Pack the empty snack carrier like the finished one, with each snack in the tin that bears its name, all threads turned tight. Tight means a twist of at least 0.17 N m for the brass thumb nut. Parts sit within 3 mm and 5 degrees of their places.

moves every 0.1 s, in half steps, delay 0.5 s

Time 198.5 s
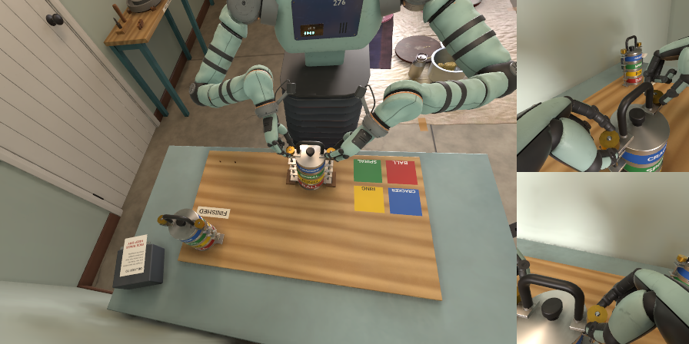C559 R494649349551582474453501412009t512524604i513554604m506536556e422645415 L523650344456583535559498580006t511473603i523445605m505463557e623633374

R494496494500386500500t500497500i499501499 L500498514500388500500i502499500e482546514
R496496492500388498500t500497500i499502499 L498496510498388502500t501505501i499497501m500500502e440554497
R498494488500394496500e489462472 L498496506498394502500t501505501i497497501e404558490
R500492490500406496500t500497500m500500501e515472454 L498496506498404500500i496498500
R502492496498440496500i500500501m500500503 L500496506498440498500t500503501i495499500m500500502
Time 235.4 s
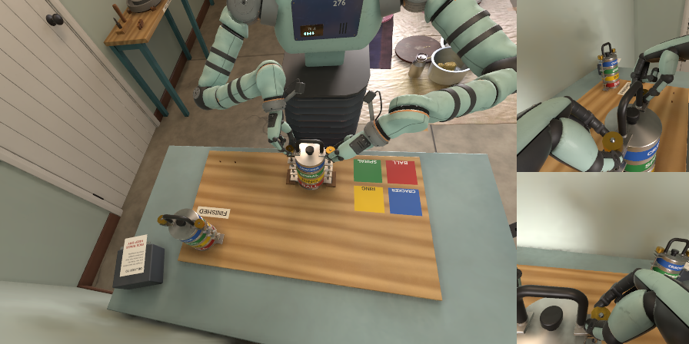C559 R495649349546582467442500419006t514527604i515553605m506538552e427646411 L522650343460582541571500570011t513478604i513445606m506464558e624626371

Rt500499500i500501500 Lt500501500i500499500
Rt500499500 Li500498500
Rt500498499i500501499 Lt500503500i500498500
Rt500497500 Lt500503500i500497500
Rt499492500i499507499m500499503 Lt500505500i500494500m500500501
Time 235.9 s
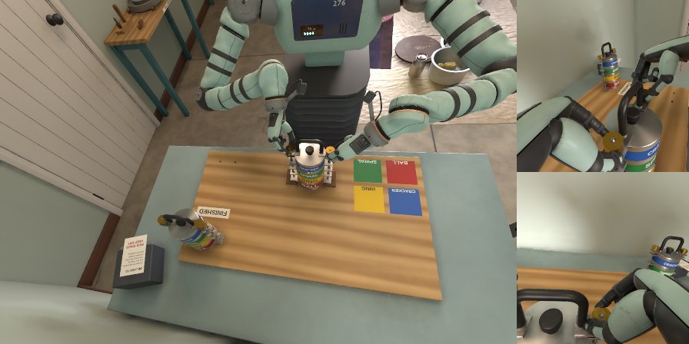C559 R495649349546582466440500420006t514527604i513553605m506538552e428647410 L522650343460582541571500570011t513478604i513445606m506464558e624626371

Rt499492501i500508500m500499505 Lm500500503
Ri500508500 Li500497499m500500503
Ri500503500m499500505 Lm500500503
Ri500499500m499500505 L500496502
hold
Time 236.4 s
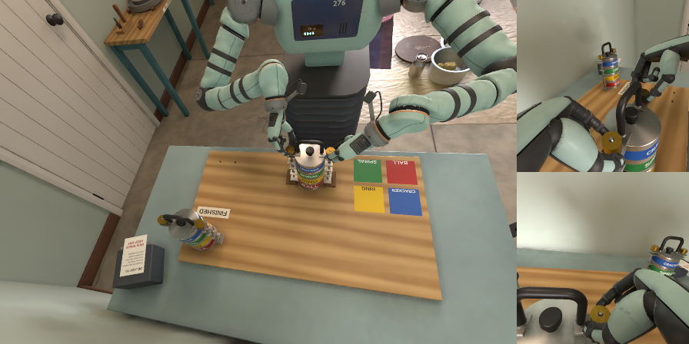C559 R494649349546582466440500420012t514523604i513557605m506538552e428647410 L522650343460582541571500570016t513481604i513441606m506464558e624626371

Rm500500503
hold
hold
hold
hold
